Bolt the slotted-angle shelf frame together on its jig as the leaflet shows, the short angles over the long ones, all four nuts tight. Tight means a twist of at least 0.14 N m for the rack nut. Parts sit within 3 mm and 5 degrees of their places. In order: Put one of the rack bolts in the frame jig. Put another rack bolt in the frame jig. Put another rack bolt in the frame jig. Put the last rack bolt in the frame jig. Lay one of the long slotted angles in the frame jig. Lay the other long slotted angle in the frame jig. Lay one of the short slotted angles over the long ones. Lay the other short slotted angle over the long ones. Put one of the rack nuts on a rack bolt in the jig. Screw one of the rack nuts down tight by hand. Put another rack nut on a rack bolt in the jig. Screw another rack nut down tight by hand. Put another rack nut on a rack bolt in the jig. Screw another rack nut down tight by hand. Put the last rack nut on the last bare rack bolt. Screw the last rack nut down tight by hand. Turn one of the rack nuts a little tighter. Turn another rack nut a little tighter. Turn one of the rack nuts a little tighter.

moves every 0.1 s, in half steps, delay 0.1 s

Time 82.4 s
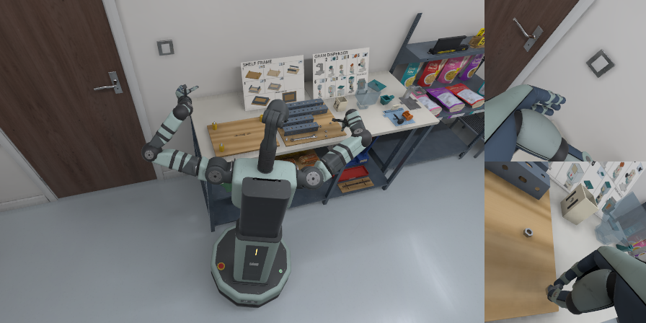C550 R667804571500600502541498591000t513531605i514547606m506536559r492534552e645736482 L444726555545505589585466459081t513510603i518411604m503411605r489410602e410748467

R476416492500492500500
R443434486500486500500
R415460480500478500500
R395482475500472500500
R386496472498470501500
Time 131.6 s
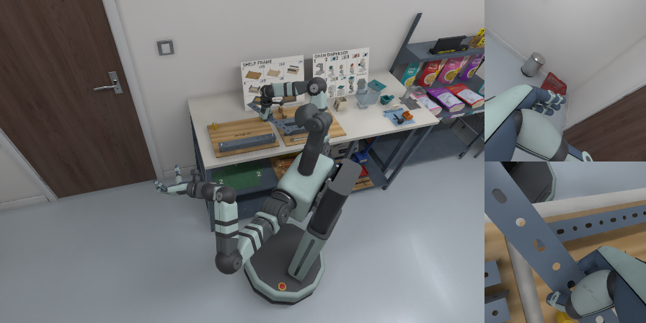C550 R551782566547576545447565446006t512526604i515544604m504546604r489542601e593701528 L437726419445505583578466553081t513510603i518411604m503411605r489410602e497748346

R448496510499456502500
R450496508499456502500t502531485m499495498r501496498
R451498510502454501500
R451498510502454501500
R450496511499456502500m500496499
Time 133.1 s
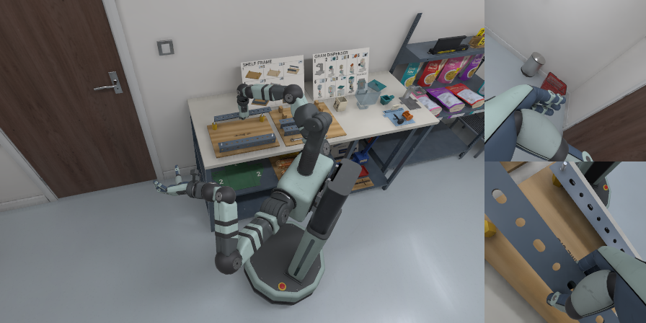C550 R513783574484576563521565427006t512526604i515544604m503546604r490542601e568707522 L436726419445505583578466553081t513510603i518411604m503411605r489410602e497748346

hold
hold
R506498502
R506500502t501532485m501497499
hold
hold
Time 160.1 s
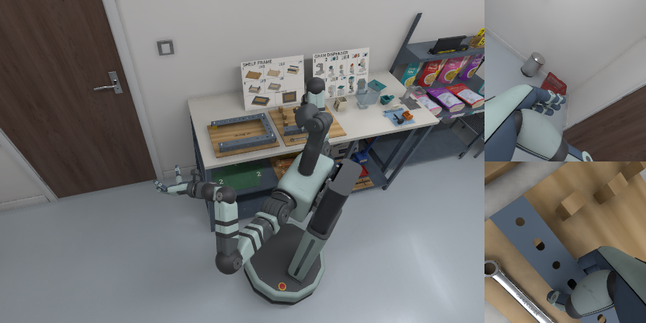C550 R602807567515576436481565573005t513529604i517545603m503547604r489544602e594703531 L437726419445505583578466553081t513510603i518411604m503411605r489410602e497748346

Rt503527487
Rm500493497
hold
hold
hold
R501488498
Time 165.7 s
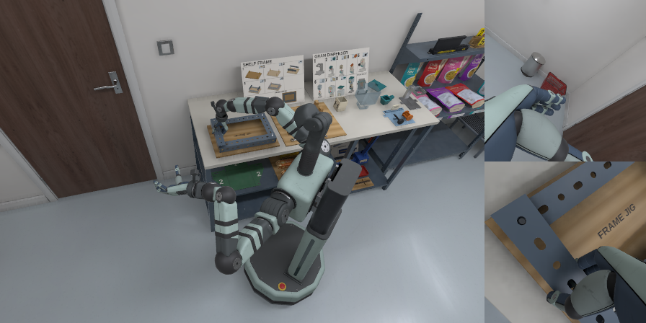C550 R474798549437575480572566522006t513528604i517546604m503547604r490543601e549723520 L437726419445505583578466553081t513510603i518411604m503411605r489410602e497748346

hold
R502502501498500499500
R502506501500500497500
R503510500t502529486
R503510500
R503514500
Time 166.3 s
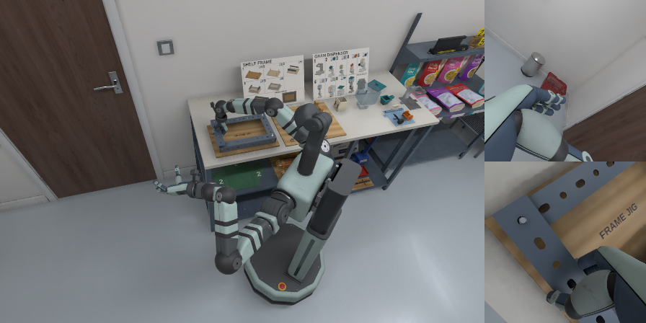C550 R474800549438576480572565522006t513528604i517546604m503546604r490542601e548725520 L437726419445505583578466553081t513510603i518411604m503411605r489410602e497748346

R503516500
R504512501
Rm500496499r500499500
hold
hold
R503502500503500500500
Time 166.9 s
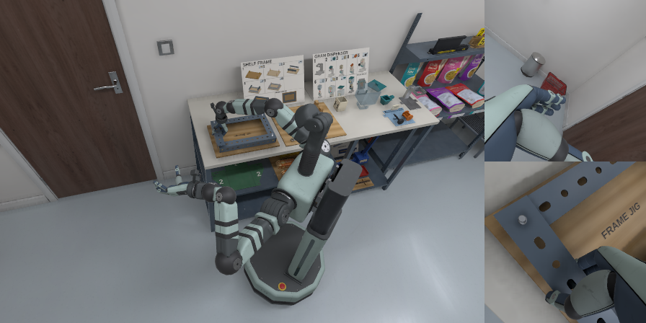C550 R474801549438576479572565523006t514527604i517545604m503545603r490541600e548726520 L437726419445505583578466553081t513510603i518411604m503411605r489410602e497748346

R503492500507498501500
R503484500512498502500
R506478499512498504500t499530485
R506482499
hold
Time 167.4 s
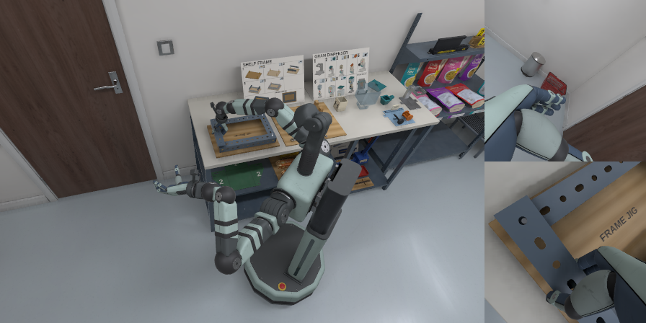C550 R474798549437576484571565529006t512528604i517546604m503547604r490543601e548722517 L437726419445505583578466553081t513510603i518411604m503411605r489410602e497748346

hold
hold
R503498500494502498500
R502498501488502496500
R503500503488502496500t503529486m501494498r500496498
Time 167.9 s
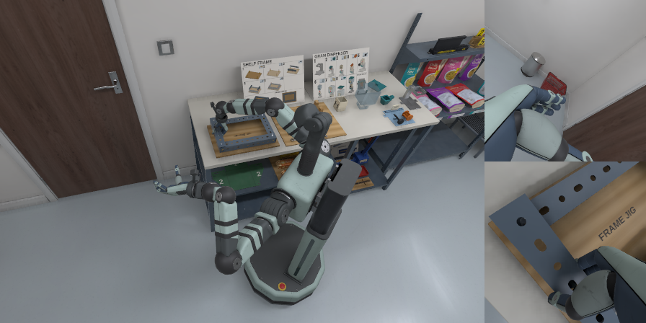C550 R474798549438576482572565526006t511528604i517546604m503547604r490543602e548722517 L437726419445505583578466553081t513510603i518411604m503411605r489410602e497748346

R503502503490502497500
R504506501
R503510500497500500500
R503516500
R503516500
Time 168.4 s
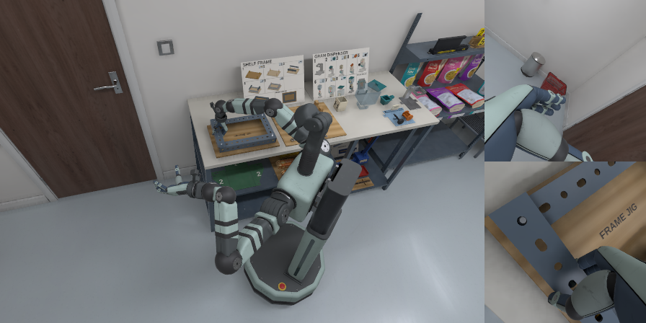C550 R474801549439576478573565521006t511528604i517545604m504547604r489543601e547726521 L437726419445505583578466553081t513510603i518411604m503411605r489410602e497748346

R503510500
hold
Rt504529485r501498499
hold
R502500501t502523491i500494498m500495498
Rt500508498i500498500m500498500r500499500
R504498501503502500500t499500500i500501500m500501500r499500500
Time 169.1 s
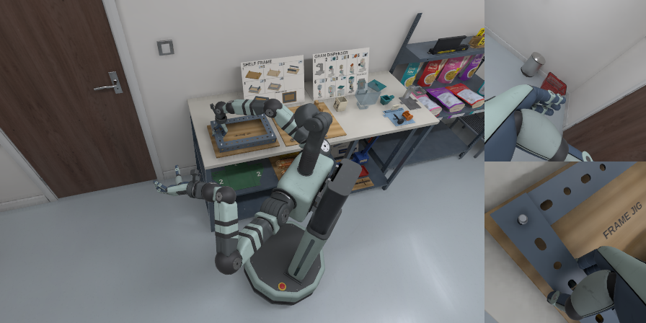C550 R474803549439576477573565521006t512528604i517546604m503547604r490542600e547727521 L437726419445505583578466553081t513510603i518411604m503411605r489410602e497748346

R504496501t499500500r499501500
R506496499504504501500t500500499m500502500r500502500
R507496501506504499500t500500499i500501500m500502500r500502500
R509494502t500498499i500503500m500504500r500504500
R509494502503502500500t500494500i500509500m500509500r500508500
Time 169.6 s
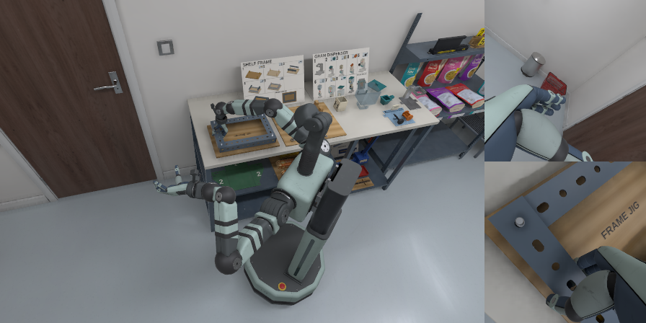C550 R474802549439577481574564521011t512525604i517548604m504549604r489544601e547726520 L437726419445505583578466553081t513510603i518411604m503411605r489410602e497748346

R507496501503504500500t501490501i500514501m500512501r500513501
R506498499t501486501i500516501m500513501r500516501
R507496501501502498500t501491501i500511501m500510501r501512501
R513492503t500497500i500505500r500510501
R522488505t500501500
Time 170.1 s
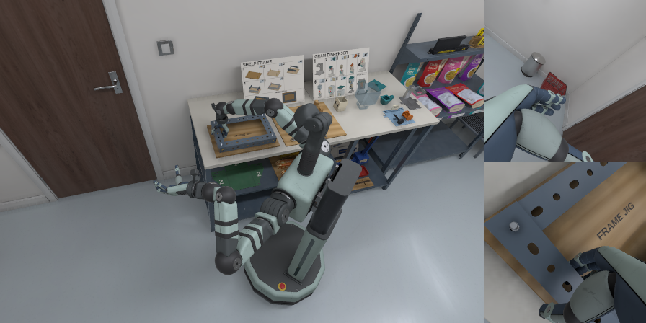C550 R476801549439578484575563521041t512511605i517565605m503564605r489562602e547725519 L437726419445505583578466553081t513510603i518411604m503411605r489410602e497748346

R528484507
R531478507r500501500
R523468506
R516460505
R509456502
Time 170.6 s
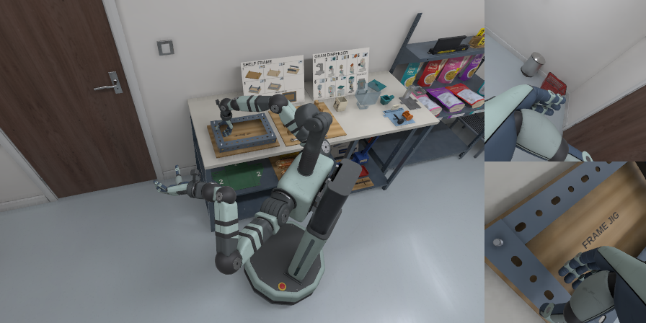C550 R482794551439578484575563521040t512513605i517566605m503566605r489566602e553718519 L437726419445505583578466553081t513510603i518411604m503411605r489410602e497748346

R506456499
R503470500
hold
hold
hold
R517498508501490498500
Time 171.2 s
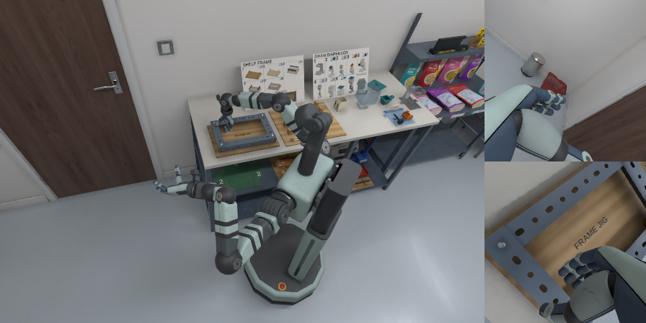C550 R482788551439578484575563521040t512513605i517566605m503566605r489566602e554716518 L437726419445505583578466553081t513510603i518411604m503411605r489410602e497748346

R533498519503478497500
R552498531505464494500
R562498537506454492500
R571498542508448491500e510486488
R575498545508444491500
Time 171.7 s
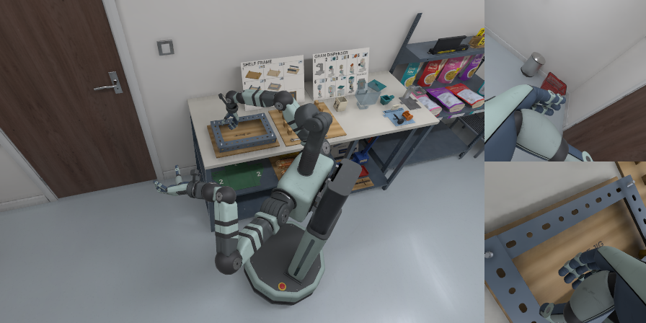C550 R492788557448581473570558541040t512513605i517566605m503566605r489566602e557712518 L437726419445505583578466553081t513510603i518411604m503411605r489410602e497748346

R576496543508444491500
R577498544510444490500
R577498544512444492500
R576498543512444494500
R576498543511444496500
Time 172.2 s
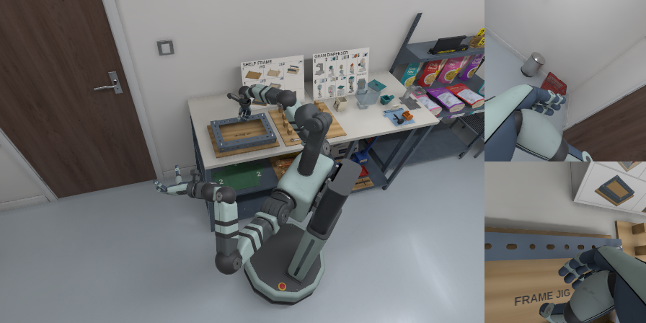C550 R515788569476588460540547579040t512513605i517566605m503566605r489566602e560708513 L437726419445505583578466553081t513510603i518411604m503411605r489410602e497748346

R576498543511444496500
R577500541513444497500
R577500541514442498500
R577500541514442501500
R580500541514442501500
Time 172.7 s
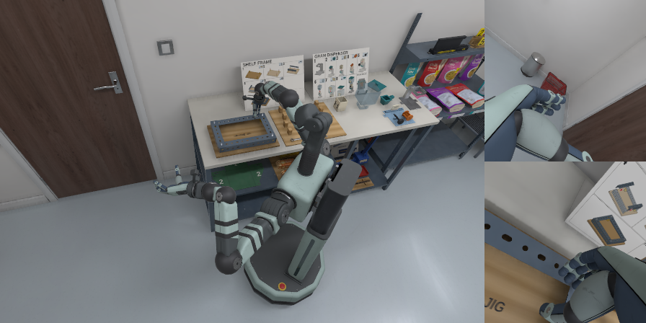C550 R533788579497593463499537593040t512513605i517566605m503566605r489566602e562706512 L437726419445505583578466553081t513510603i518411604m503411605r489410602e497748346

R580500541513444503500
R578500540512444504500
R578500540512444504500e540500545
R580500541511444506500e547502553
R580500541511442509500
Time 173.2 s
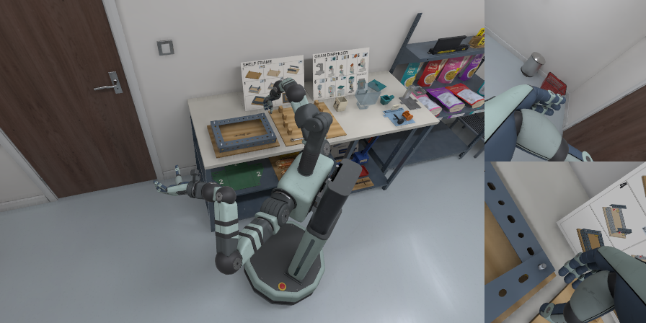C550 R554788591510597478451524583040t512513605i517566605m503566605r489566602e571705521 L437726419445505583578466553081t513510603i518411604m503411605r489410602e497748346

R580500541510442510500
R581500540510444510500
R583500541507444511500
R580500541506444512500
R580500541506444512500
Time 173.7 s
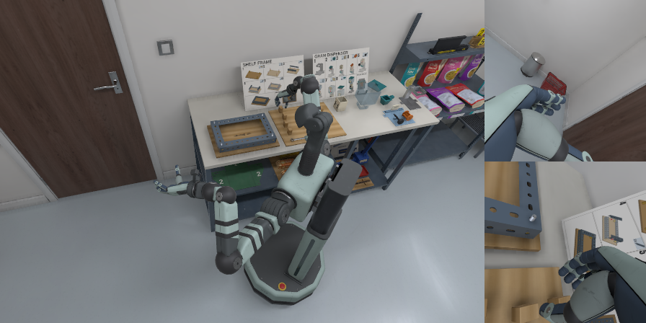C550 R575788603509599492413512548040t512513605i517566605m503566605r489566602e592708538 L437726419445505584578466553081t513510603i518411604m503411605r489410602e497748346

R575500537506446512500
R569500535504448511500
R557500528502460510500
R545500521502474507500
R524498509503486503500
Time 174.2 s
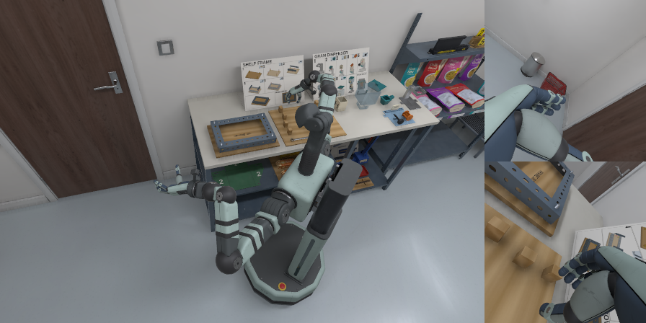C550 R594789613501600499400501503040t512513605i517566605m503566605r489566602e622729553 L437726419445505584578466553081t513510603i518411604m503411605r489410602e497748346

R507498501
R500496497500500500500
hold
hold
hold
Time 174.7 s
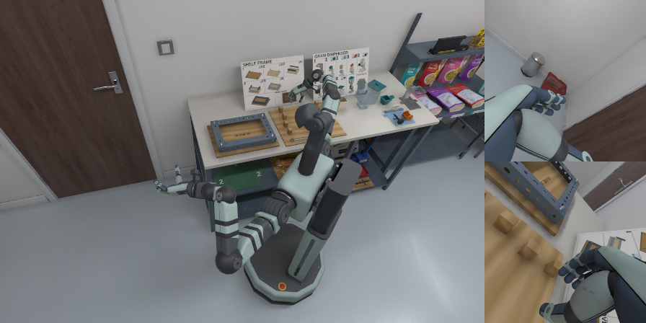C550 R597789614499600500400499497040t512513605i517566605m503566605r489566602e626735554 L437726419445505583578466553081t513510603i518411604m503411605r489410602e497748346

hold
R498498496
hold
R498498496
R500498497
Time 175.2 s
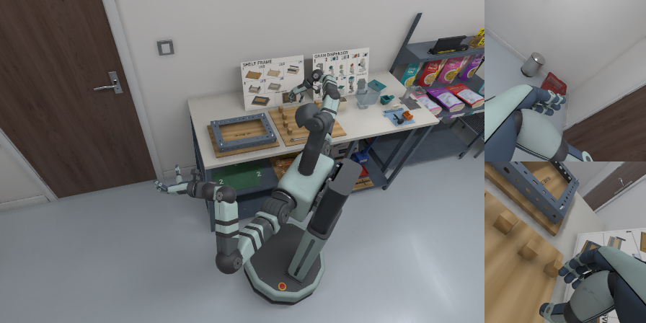C550 R597789614499600500400499497040t512513605i517566605m503566605r489566602e626735554 L437726419445505583578466553081t513510603i518411604m503411605r489410602e497748346

hold
hold
B501502497
B503508486
B507516471
B512523457
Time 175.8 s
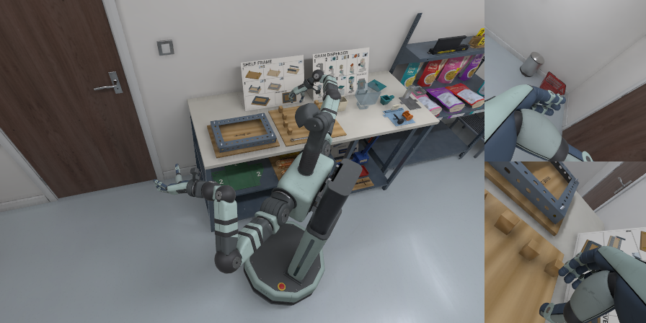C550 R600789613499600500400499500040t512513605i517566605m503566605r489566602e628735550 L435725423447505585579467551081t513510603i518411604m503411605r489410602e490748348

B515529446
B518534437
B520538430
B520539427
B520539427
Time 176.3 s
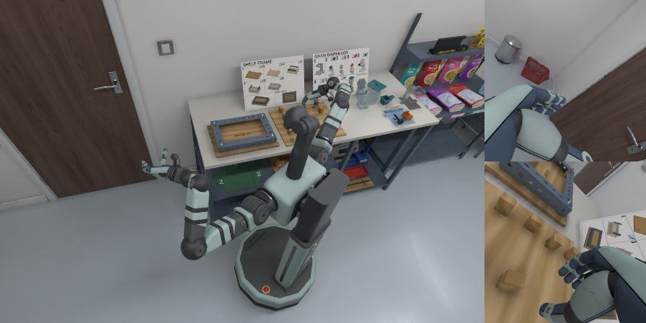C550 R619789599499600500402499519040t512513605i517566605m503566605r489566602e634735534 L419726445465505594588466534081t513510603i518411604m503411605r489410602e461748360

B519537431
B517533439
B514527449
B510520462
B506512476
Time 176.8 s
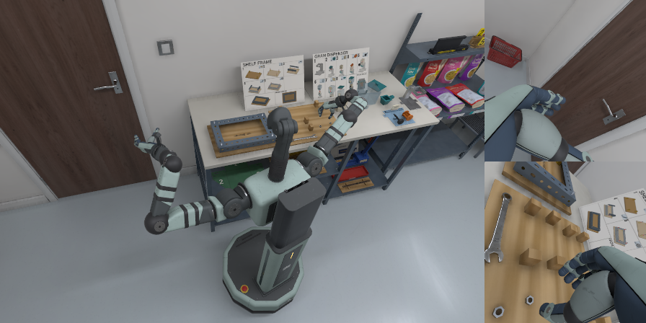C550 R638788577500600500410500544040t512513605i517566605m503566605r489566602e637735509 L407726478490505599593466511081t513510603i518411604m503411605r489410602e425748386

B503505490
hold
hold
hold
hold
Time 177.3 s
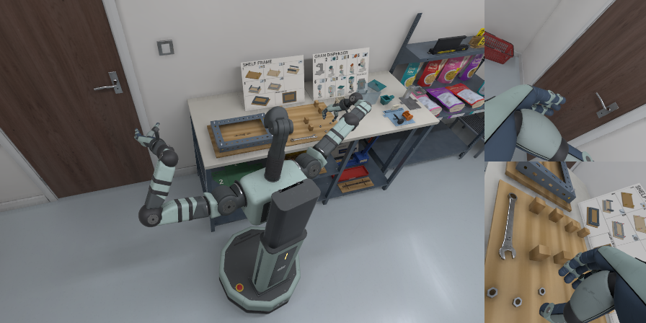C550 R641789574499600500411499546040t512513605i517566605m503566605r489566602e637735508 L407726482493505600594466508081t513510603i518411604m503411605r489410602e423748389

hold
Rt500499500i500502501m500499499
Rt500494501i499508502m500489494r500494498
Rt500486501i497516501m501476480r501478487
Rt500480499i496518498m501475468r502469470
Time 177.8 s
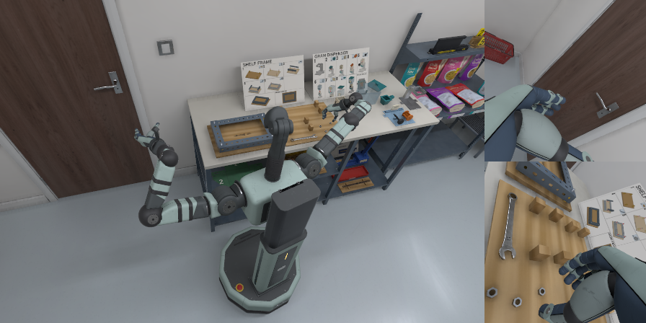C550 R641789574499600500411499546043t512510605i517571607m504559602r489563601e637735508 L407726482493505600594466508081t513510603i518411604m503411605r489410602e423748389

Rt500482498i496515497m501483466r502475460
Ri498509497m500493476r502488469
Ri498504499
Rm500499495r500499494
Rr500501496
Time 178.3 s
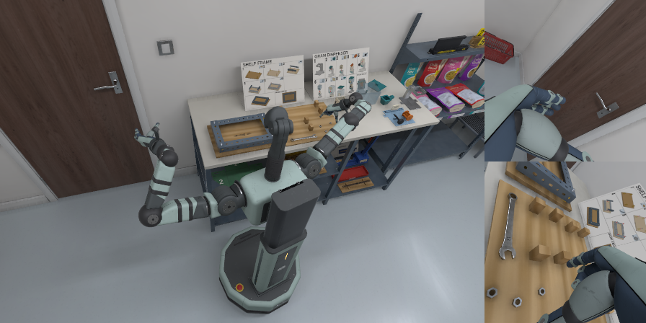C550 R641789574499600500411499546061t512490603i513589604m505537563r492533559e637735508 L407726482493505600594466508081t513510603i518411604m503411605r489410602e423748389

hold
Rt500507501i500498500r500501498
R501502496t500509500i500495502
R503506494t500512495i500493500
R503510494t500512490i500491496
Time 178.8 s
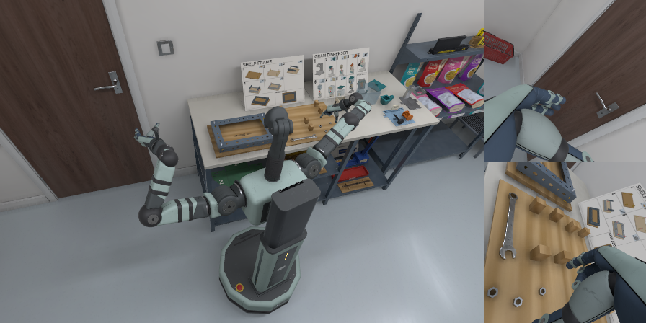C550 R641789574499600500411499546052t512497604i512586605m505537562r492534556e637735508 L407726482493505600594466508081t513510603i518411604m503411605r489410602e423748389

R503514494500500502500t500511488i500489491
R503514494t500510490i500490487
R505514495t501510495i501490490
R503516494t501510498i501491495
R503516494t501505499i501490498
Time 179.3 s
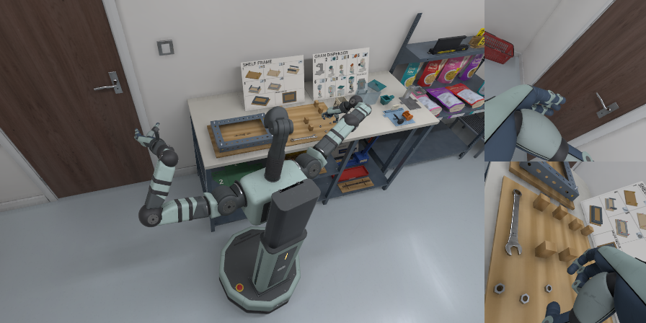C550 R642793573499600500411499546027t513513591i513568592m505537562r492534556e638736508 L407726482493505600594466508081t513510603i518411604m503411605r489410602e423748389

R501514496i500495500
R501516496i500495500
R500520498i501496500
R500522498t500501500
R500524498t500503500
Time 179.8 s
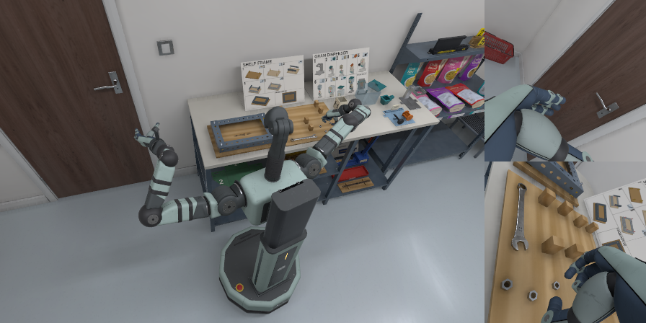C550 R642798573499600500411499546018t514517590i514559592m505536562r492534556e638738509 L407726482493505600594466508081t513510603i518411604m503411605r489410602e423748389

R501528496t501504500i500499500
R498530498t500502500i500497499
R498528498t501506498i501492497m500500498r500500498
R500526498t500501500i499500500m501500500r500500499
R500524498i500502501m500500501r500500501
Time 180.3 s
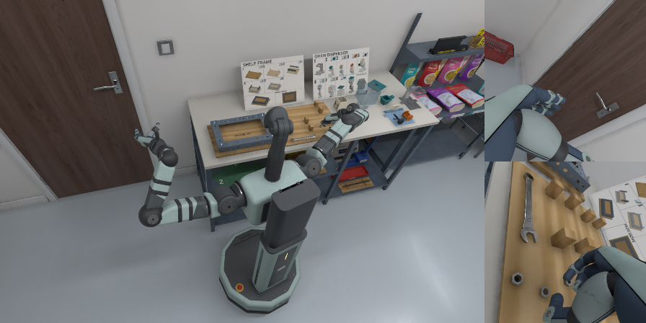C550 R642806573499600500411499546010t514522589i515553590m505536561r492534555e637740511 L407726482493505600594466508081t513510603i518411604m503411605r489410602e423748389

R500522498r500500501
R500520498
R500516498
R498512498
R498510498
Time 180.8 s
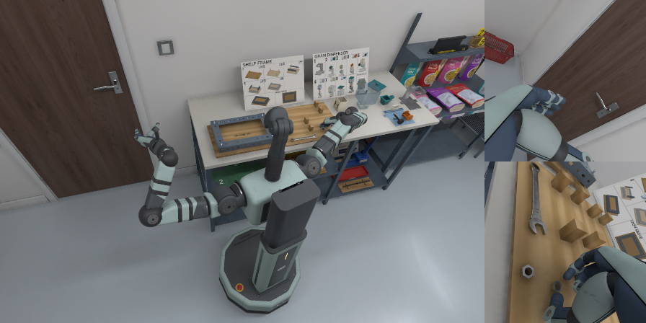C550 R643812573499600500411499546013t514521590i515557592m505536563r492534556e637743512 L407726482493505600594466508081t513510603i518411604m503411605r489410602e423748389

R498506498
R500502498
hold
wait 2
R499500496500502500500
R499502496502504500500
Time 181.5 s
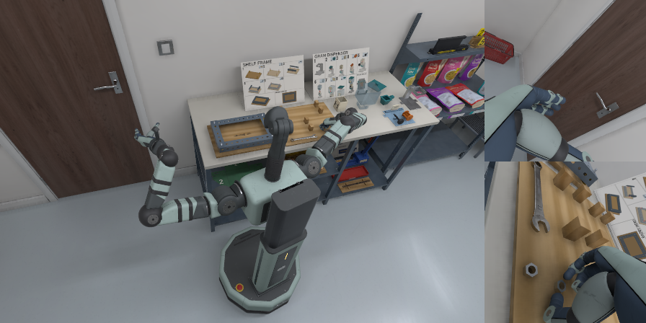C550 R642814573499600500411499546013t514521590i515557592m505536563r492534556e637744512 L407726482493505600594466508081t513510603i518411604m503411605r489410602e423748389

hold
Ri499501500
Ri499501501
hold
Rt500501501i500499501
Rt500504501i500496501
Rt500505500
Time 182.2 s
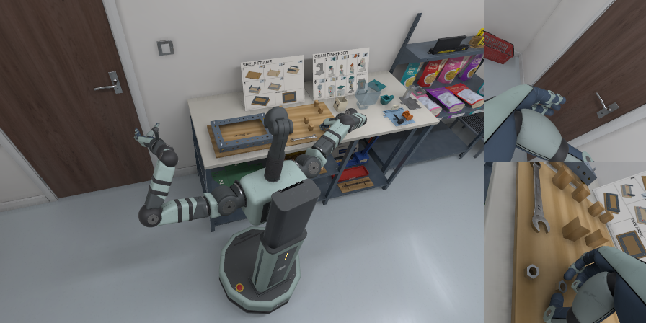C550 R642814573498600501412498548012t514522590i514556591m505536563r492534556e637743512 L407726482493505600594466508081t513510603i518411604m503411605r489410602e423748389

Ri500495500
R500502498i501495500
Rt500502500i500495500
Ri500495500
Rt500499500i500499500
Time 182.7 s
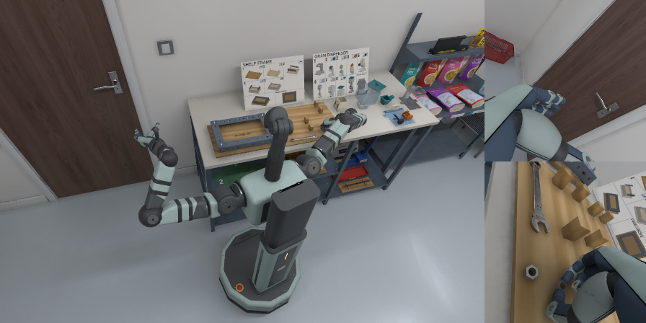C550 R642814573498600501412498548004t514527590i515550591m505536563r492534556e636743512 L407726482493505600594466508081t513510603i518411604m503411605r489410602e423748389

Rt500500499i500498499m500500499
Rt501503498i501497498m500500498r500500498
R500498498t501505497i501495497m500500497
R500478498t501505498r500500497
R500454498t501506498i501494498m500500497
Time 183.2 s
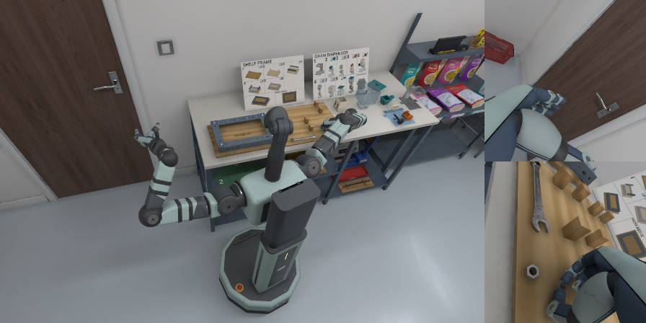C550 R642814573498600500412498548003t515527589i516549591m505536560r492534554e636743512 L407726482493505600594466508081t513510603i518411604m503411605r489410602e423748389

R498426498r500500498
R496408497m500500497r500500498
R481406493500492500500r500500498
R460420487500482500500m500500497r500500498
R432448480500468500500e471450493
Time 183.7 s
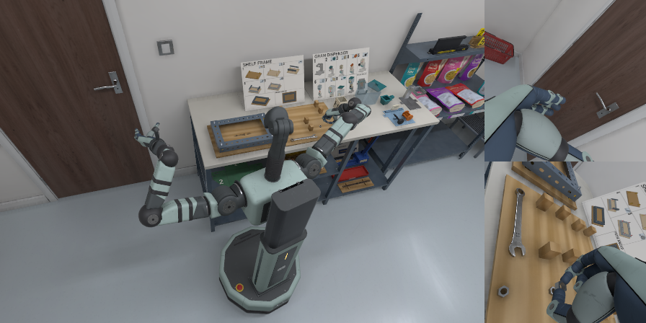C550 R638791572498600501409498542003t515527590i516549591m505536556r492534551e635732508 L407726482493505600594466508081t513510603i518411604m503411605r489410602e423748389

R409476472500458500500m500500498r500500498e459446501
R396492468500450500500e448450507
R392498467498448500500m500501498r500501498e443458513
R392498467500448500500e441462512
R392498467500448500500e439466514
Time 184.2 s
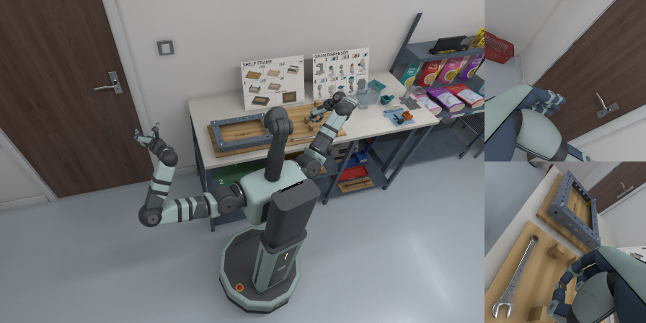C550 R614788565499600500400499504003t515527590i516549591m505537554r492534548e625721509 L407726482493505600594466509081t513510603i518411604m503411605r489410602e423748389

R392498467500450500500e436474516
R390498465500450500500r500501499e436476516
R392498465500448502500e439482512
R394496468500448502500
R398498470500452500500
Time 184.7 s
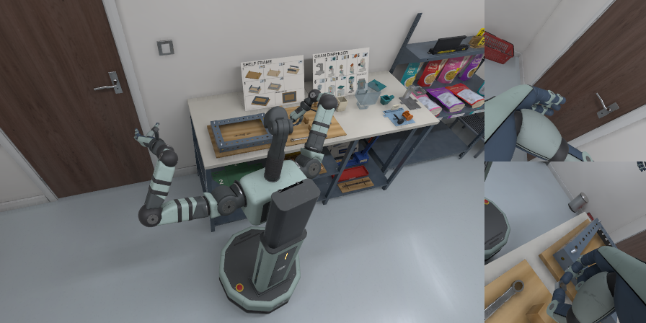C550 R585788557499600500410499457004t515527590i516549591m505537553r492536547e607713513 L406726482493505600594466508081t513510603i518411604m503411605r489410602e423748389

R401498471500454500500e444496509
R421500474500462500500e461498505
R446498481500474500500e470502507
R473498489500486502500
hold
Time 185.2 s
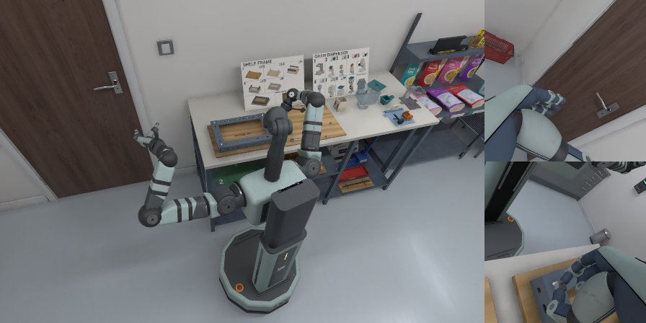C550 R563788551500600500429500429004t515527590i516549591m505537553r492536547e593712515 L406726482493505600594466508081t513510603i518411604m503411605r489410602e423748389

hold
hold
hold
hold
R502500500
R504500501
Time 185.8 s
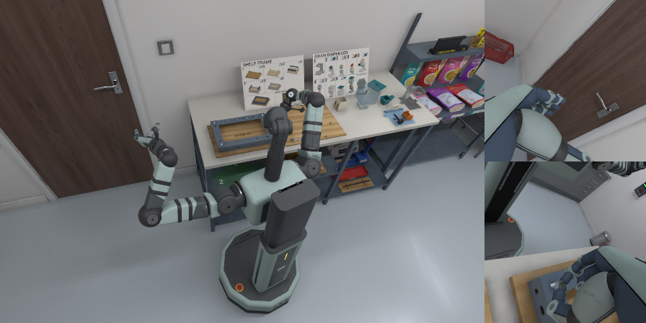C550 R563788551499600500430499429004t515527590i516549591m505537553r492536547e593712515 L406726482493505600594466508081t513510603i518411604m503411605r489410602e423748389

hold
hold
hold
B501504499
B503515497
B505525495
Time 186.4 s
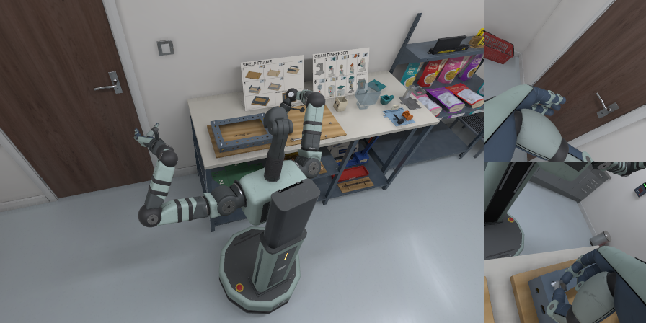C550 R564788551499600500430499429004t515527590i516549591m505537553r492536547e593712515 L406726482493505600594466508081t513510603i518411604m503411605r489410602e422748389

B506527495
B504517498
hold
hold
hold
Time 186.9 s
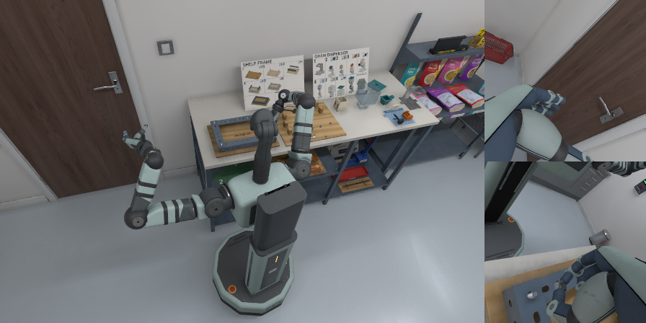C550 R553788548500600500429500429004t515527590i516549591m505537553r492536547e584712513 L395727481494505600593465507081t513510603i518411604m503411605r489410602e413748387

hold
hold
hold
hold
hold
